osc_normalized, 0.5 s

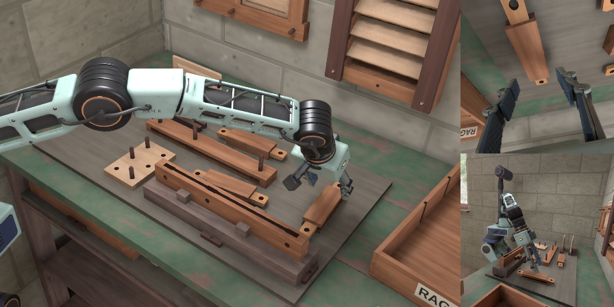R 424 -664 94, 48 -12 -87, 24 97 0, 67. Base. Camera -476 -742 878, 74 25 -62, 33 -94 2

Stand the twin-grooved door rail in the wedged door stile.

[0.004, -0.001, -0.254, -0.006, -0.013, 0.015, 0.03, 0.000, 0.000, 0.000]
